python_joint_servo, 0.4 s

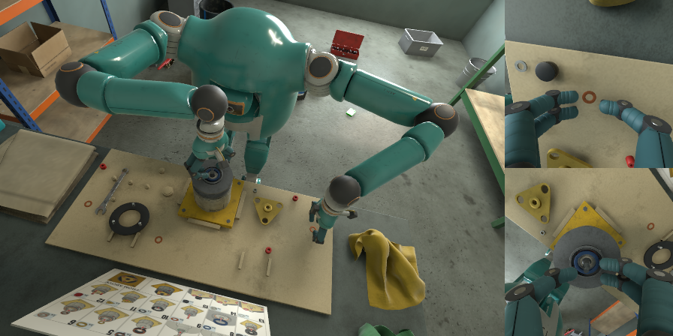R joints 109 39 -64 109 -83 98 -41, 392 5 181, 0 0 -100, 71 -70 0, 29, tips 0 -24 132, 12 22 133, -12 23 133. L joints 76 92 -71 120 -93 71 55, 402 343 26, -1 0 -100, 99 11 -1, 26, tips 0 22 129, 12 -21 131, -12 -21 130. Torso joints 431. Base. Camera 774 139 766, -59 -4 -81, -23 97 12
right.servo_j([1.899, 0.673, -1.119, 1.895, -1.443, 1.713, -0.719])
right.gripper.move(0.029)
right.move_thumb(0.000, -0.024, 0.132)
right.move_index(0.012, 0.022, 0.133)
right.move_middle(-0.012, 0.023, 0.133)
left.servo_j([1.324, 1.599, -1.234, 2.100, -1.622, 1.243, 0.953])
left.gripper.move(0.026)
left.move_thumb(0.000, 0.022, 0.129)
left.move_index(0.012, -0.021, 0.131)
left.move_middle(-0.012, -0.021, 0.130)
torso.move(0.431)
base.move(0.000, 0.000, 0.000)

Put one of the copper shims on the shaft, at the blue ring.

right.servo_j([1.854, 0.793, -1.102, 1.819, -1.457, 1.731, -0.923])
right.gripper.move(0.026)
right.move_thumb(0.000, -0.022, 0.130)
right.move_index(0.012, 0.021, 0.131)
right.move_middle(-0.012, 0.021, 0.131)
left.servo_j([1.298, 1.581, -1.245, 2.090, -1.654, 1.219, 0.961])
left.move_middle(-0.012, -0.022, 0.130)
